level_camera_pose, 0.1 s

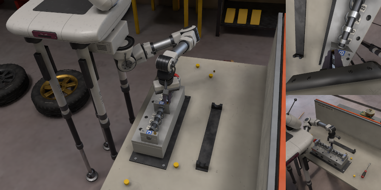R 10 980 1006, -1 100 1, -99 0 -16, 9. Base. Camera 1997, -7 68 73, 99 11 0
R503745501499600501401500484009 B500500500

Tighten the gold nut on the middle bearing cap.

R503745501500600500402500521024
